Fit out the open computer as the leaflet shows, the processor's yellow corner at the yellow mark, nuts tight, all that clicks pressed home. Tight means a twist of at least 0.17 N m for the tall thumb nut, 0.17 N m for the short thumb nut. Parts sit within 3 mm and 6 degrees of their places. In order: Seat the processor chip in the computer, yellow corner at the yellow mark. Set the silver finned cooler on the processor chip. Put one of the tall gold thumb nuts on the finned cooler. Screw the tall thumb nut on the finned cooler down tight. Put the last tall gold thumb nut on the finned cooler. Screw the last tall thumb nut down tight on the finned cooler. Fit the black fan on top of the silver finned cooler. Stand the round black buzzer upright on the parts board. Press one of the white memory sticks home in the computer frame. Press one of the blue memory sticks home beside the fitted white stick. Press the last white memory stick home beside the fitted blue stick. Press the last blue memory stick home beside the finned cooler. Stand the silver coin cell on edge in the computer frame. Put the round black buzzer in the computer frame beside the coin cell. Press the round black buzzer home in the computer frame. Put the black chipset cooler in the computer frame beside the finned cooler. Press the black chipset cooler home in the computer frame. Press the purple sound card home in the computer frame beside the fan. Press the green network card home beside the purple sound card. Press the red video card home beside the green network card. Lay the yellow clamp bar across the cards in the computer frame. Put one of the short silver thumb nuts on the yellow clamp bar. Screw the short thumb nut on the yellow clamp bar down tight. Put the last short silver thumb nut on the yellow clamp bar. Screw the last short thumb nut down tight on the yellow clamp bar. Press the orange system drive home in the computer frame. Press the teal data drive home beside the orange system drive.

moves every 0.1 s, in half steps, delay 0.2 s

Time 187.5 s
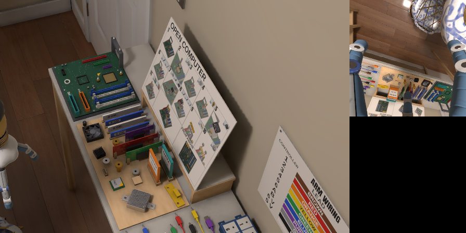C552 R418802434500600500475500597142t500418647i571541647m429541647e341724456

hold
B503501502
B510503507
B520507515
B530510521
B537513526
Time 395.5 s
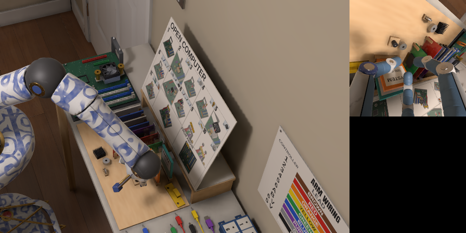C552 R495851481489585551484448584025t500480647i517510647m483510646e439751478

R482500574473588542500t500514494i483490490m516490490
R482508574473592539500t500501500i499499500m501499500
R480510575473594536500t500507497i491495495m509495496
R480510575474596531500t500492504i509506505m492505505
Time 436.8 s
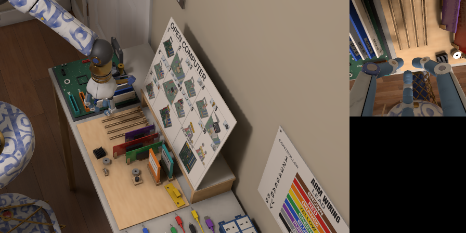C552 R467852525499600501462501408019t500483647i515509647m485509647e401747542

R509510391498560501500e552516487
R509510391500562500500e559518483
R510522401499556498500
R507538420497544500500
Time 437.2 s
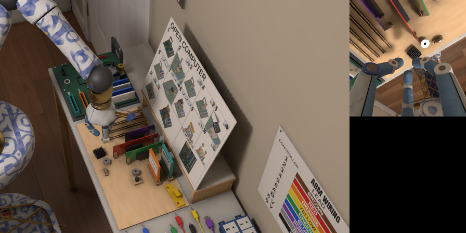C552 R469855502499600501425500433019t500483647i515509647m485509647e413750538

R505546448497528500500
R503540476499514498500
R499528493
R500516500
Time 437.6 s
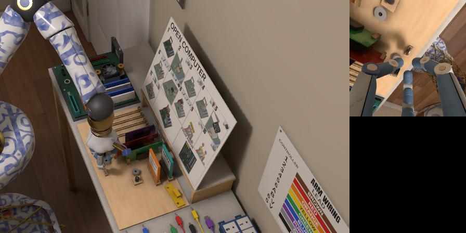C552 R470863487500600500410500457019t500483647i515509647m485509647e424755536

R500508500500500500500
hold
hold
hold
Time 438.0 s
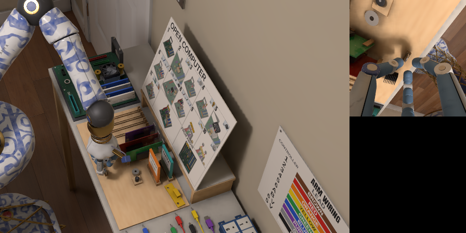C552 R470866487500600500409500458019t500483647i515509647m485509647e425756536

R504510505495500510500
R508520506492498515500
R507524505494498511500
R501522502498500504500
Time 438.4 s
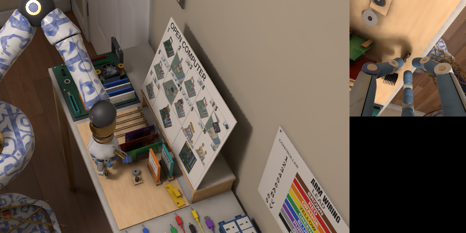C552 R471868487494600497410493458019t500483647i515509647m485509647e427760538

R499516498
R500510500
hold
hold
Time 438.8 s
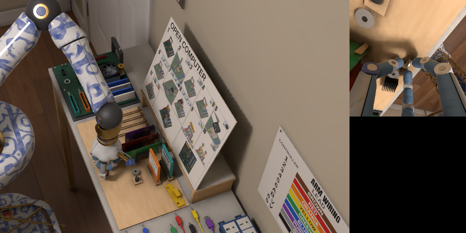C552 R471872487492600496410491458019t500483647i515509647m485509647e429763538

Rt500503500i498498500m503498500
Rt500506500i496497500m505497500
Ri496497500
Rt500506500i499500500m505497500
Rt500506499m501499499
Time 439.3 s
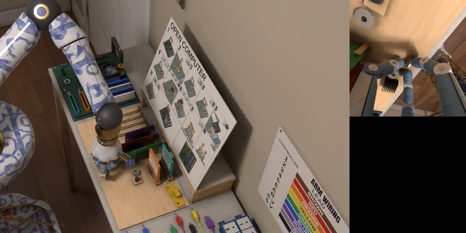C552 R471872487492600496410491458014t500486647i514508647m488507647e429763538

Rt500506500
Rt500505500
Rt500502498i494496497m506496497
Rt500505496i489493494m512493494
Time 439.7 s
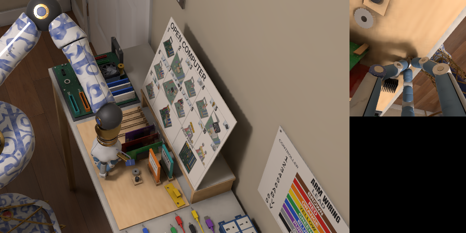C552 R471872487492600496410491458009t500492647i514509647m488507647e429763538

Rt500509494i484490491m517491491
Rm516491491
Rt500510494i491492494m511492493
Ri495492496
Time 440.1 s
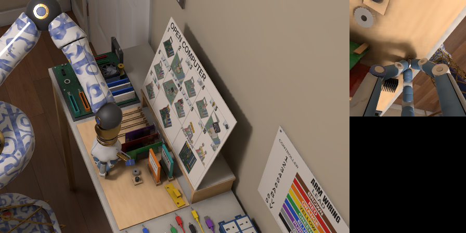C552 R471872487492600496410492458001t500493646i507507645m493505645e429763538

hold
Rm510492494
R502498499
R502484499
R500466503500494500500t500511494i496491496m509491494
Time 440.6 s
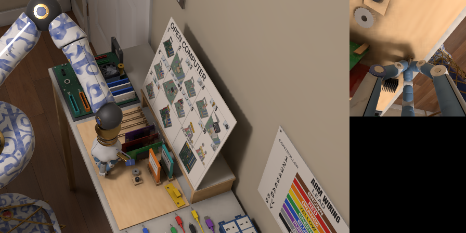C552 R471872487492600496410491458001t500492646i506506644m493505645e429763538

R490446516501474502500
R484436530504448502500m507497496e445450500
R479454542507424502500
R478478551507408502500
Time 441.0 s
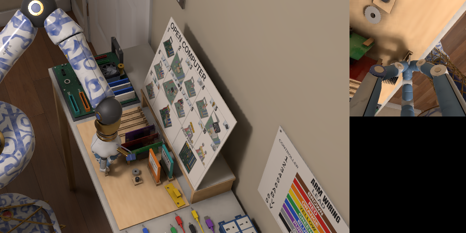C552 R470863489493600496416492447000t500493645i508506645m497501643e422755538

R476494555505402503500
R475500556505402503500
R473504555508402503500
R475504553508400503500i493492495m505495496
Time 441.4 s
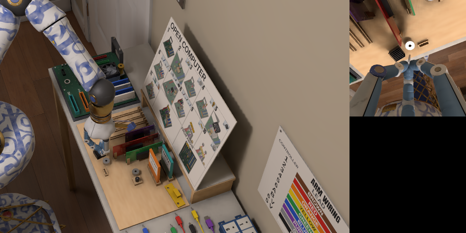C552 R465859500494600496468494406000t500494645i509505645m499502643e412746535

R475502553507400502500e475474480
R475502553507402502500t500509496i489497494e477478483
R475502553507402502500t500509495
R475502553507402502500t500503501i497503502m497498504
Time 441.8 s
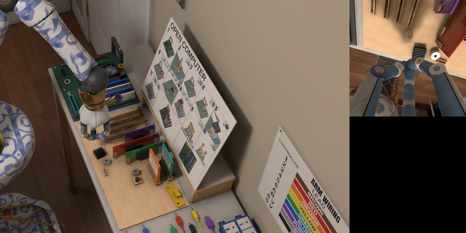C552 R459859512495600497540499408000t500494645i510501645m499504643e406740530

R475502553507402502500
R475504553504400502500i496502501
R475504553504400502500t500503499i493499500
R475502553507404502500t500506497i494499497m503495497
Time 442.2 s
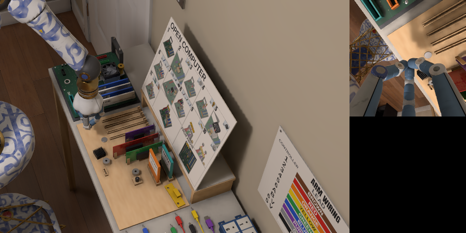C552 R454860523495600497591503458000t500493648i510504647m497506647e403736526

R486500533504440502500i493498497m504494497
R495500512m504495497
Rt500506497i493498497m504494497
hold
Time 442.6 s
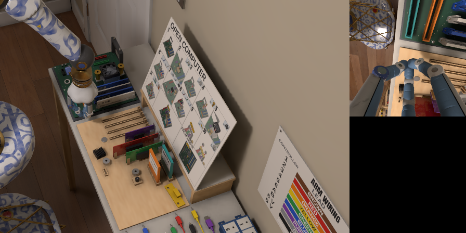C552 R450861532496600497599504512000t500493648i509503648m497505647e402735524

R500500500500500500500
R503494497502496499500m504495497
R509486492502494499500
R515488484503490497500t500505497
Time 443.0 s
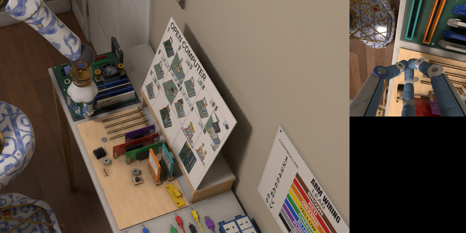C552 R450860532496600497599504513000t500493648i509503648m497505647e402735524

R523498478503484495500
R521504482503486495500
R514502488503490497500i494498496
hold
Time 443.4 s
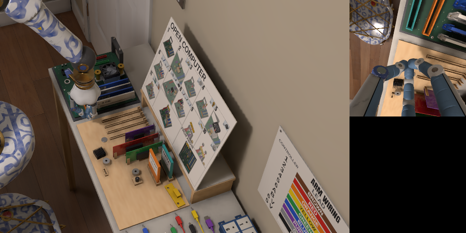C552 R454859528499600500597501522000t500493648i509503648m497505647e403734520

R502500499m504496497
Rt500505497i494498497
hold
Rt500504497
Rt500498500i500501500m497499500
Rt500477506i519512506m478511507
Rt500449507i538523507m453526507
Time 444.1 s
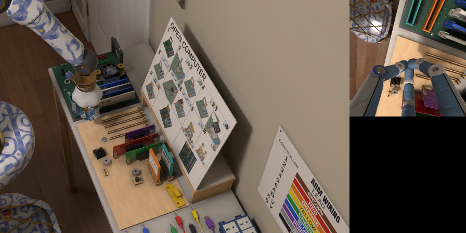C552 R455860528499600500597501524000t500493647i509503647m497505646e404734520

Rt500434500i548529503m443532502
Rt500453497i545527496m455525497
Rt500471494i531519493m472515494
Rt500485495i518511494m484508494
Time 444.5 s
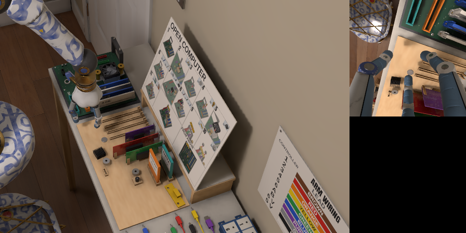C552 R455860528499600500597501524100t500438653i547526654m451530654e404734520

hold
Rt500498498i502502498m496502497
R503500497500498500500t500507499i495498499m504497499
R508500493500494500500t500513500i490495500m510494500
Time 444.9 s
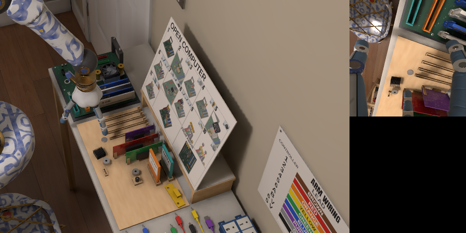C552 R455860528499600500597501524142t500417647i571540647m430541647e404734520

R509502492500492500500t500512500i490495500m510494500
R509502492500492500500t500510500i491495500m509495500
R509502492500492500500t500507499i491495499m509495499
R509502489500492500500i491495499m509495499
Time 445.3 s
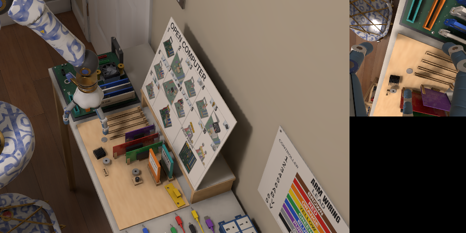C552 R457860527499600500596501528124t500430647i561535647m439535647e406734519

R509502489500494500500t500505500i491494500m509495500
R511500491500494500500t500506500i490494500m510494500
R511500491499492498500t500508500i489494500m511494500
R511502491500492497500t500508500i490494500m510494500
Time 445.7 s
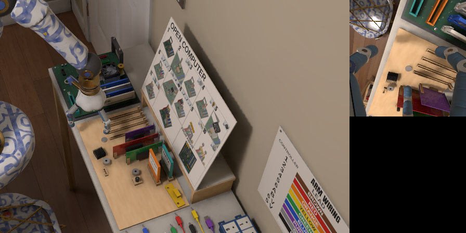C552 R459860525499600500594501533104t500437646i550529647m450529647e408735519

R509502492502492499500t500509500i490494496m510494496
R509502492500492500500t500508500i490494492m510494492
R511500491500492500500t500508500i490494488m510494488
R511500491500492500500t500509498i490494489m511494489
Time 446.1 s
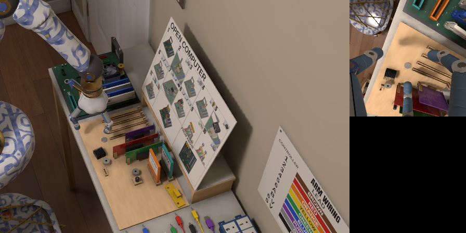C552 R461861523500600501592500539078t500447646i538522645m462522645e409735518

R511502491500492500500t500512493i490494493m510494493
R509502492500492500500t500512490i490494497m510494497
R509502492500492500500t500513488i495497499m505497499
R511502491500494500500t500511492i495497500m505497500
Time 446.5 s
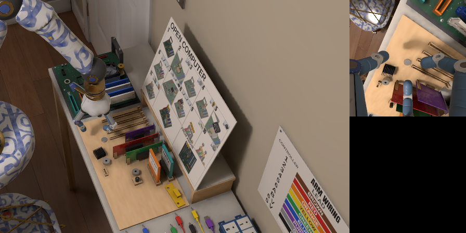C552 R463861521500600500590500545050t500460642i525514633m475515633e411736517

R511504491500494500500t500509496
R509506492500494500500t500506499
R508506493500494500500t500505500
R508508493500494500500t500505500
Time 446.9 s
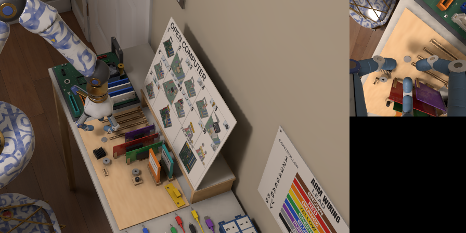C552 R465862519500600501587500549032t500473633i519511633m481511633e413737517

R506510495500494500500
R506512495500494500500
R505514496
R503514497
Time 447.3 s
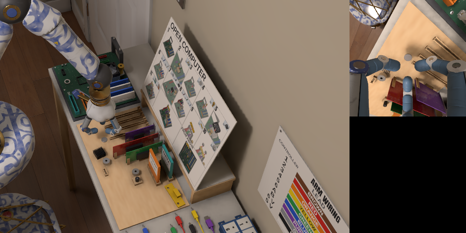C552 R467864518499600501585500553028t500478633i519511633m481511633e416738517

R502514499
R500514500
R500516500
R500516500
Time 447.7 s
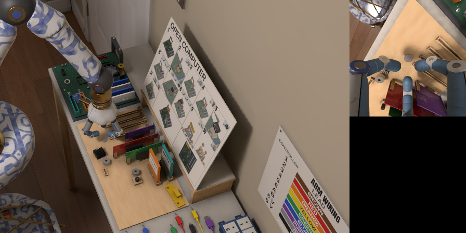C552 R467867517499600500584500554027t500479633i519511633m481511633e418740517

R499514498
R499514498
R500512500
R501510502
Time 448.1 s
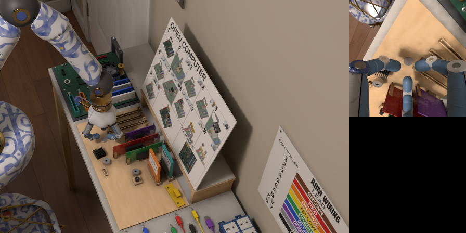C552 R467870517499600500584500554027t500479633i519511633m481511633e421741518

R500506500
hold
hold
R500508500499498498500
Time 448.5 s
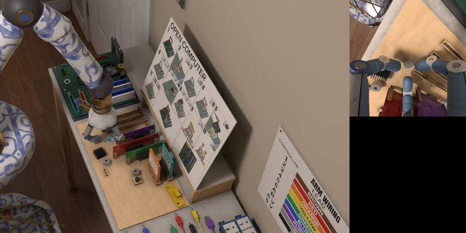C552 R467872517499600501584500554027t500479633i519511633m481511633e422742518

R500518500
R500520500
R500516500
R500512500
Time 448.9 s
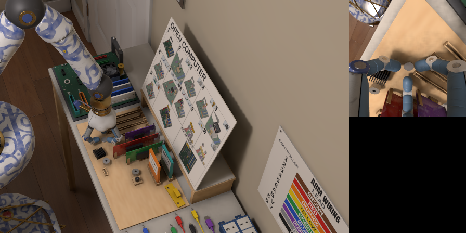C552 R467875517500600500584500554027t500479633i519511633m481511633e424744519

R500510500
hold
hold
Rt500502500i497499500m502499500
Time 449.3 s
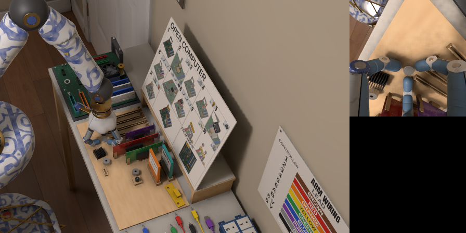C552 R467877517500600500584500554027t500479633i519511633m481511633e425745519

Rt500504500i496498500m504497500
Ri496498500
Rt500504500i496497500m504497500
Rt500504500i496497500m505498500
Rt500504500i496497500m505498500
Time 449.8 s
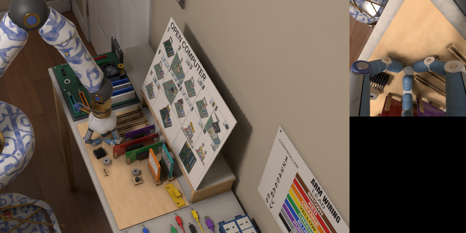C552 R467877517500600500584500554019t500483633i515509633m485508633e425745519

Rt500504500i500501500m500501500
Rt500504500i500501499
Rt500500499i497499498m503499498
Rt500501498i494496497m506496497
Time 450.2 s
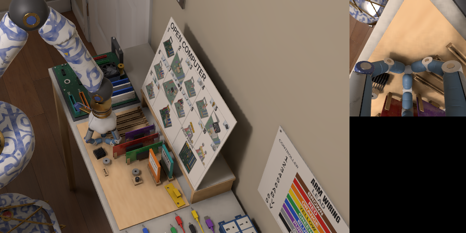C552 R467877517500600500584500554015t500487633i514508633m486508633e425745519

Rt500501498i493496497m507495496
Rm507497497
Ri494498497
hold
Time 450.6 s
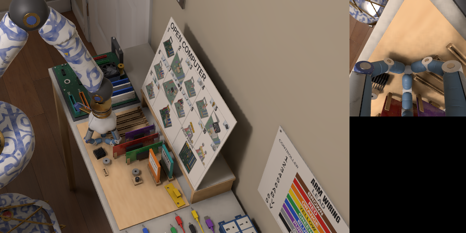C552 R467877517500600500584500554014t500486632i514507633m486507633e425745519

hold
R500494500
R500488500
R500484500
R500484500
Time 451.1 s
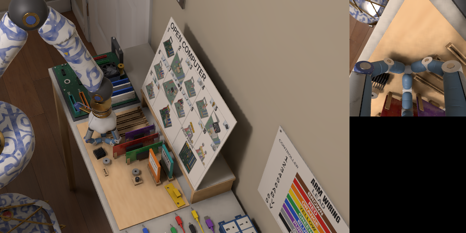C552 R467876517500600500584500554014t500486632i514507633m486507633e424744518

R500482500
R500482500
R500486500
R500490500
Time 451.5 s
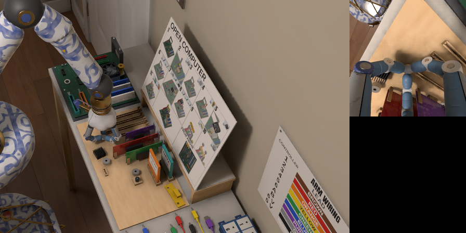C552 R467872517500600500584500554014t500486632i514507633m486507633e421742518

hold
R500498500
hold
hold
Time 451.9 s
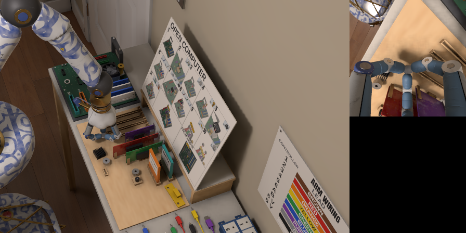C552 R467871517500600500584500554014t500486632i514507633m486507633e421741518

hold
R497486505500498500500
R492474515503496500500
R478478532508494503500
R468490552512492505500e483490499
R461496562514490507500
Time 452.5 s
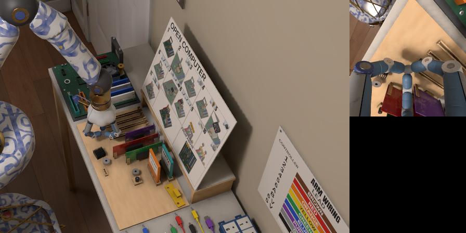C552 R466868520500600501583499556014t500486632i514507633m486507633e417739517

R461496565515488505500
R461496562515488505500
R460498561517490507500
R460498564517490507500
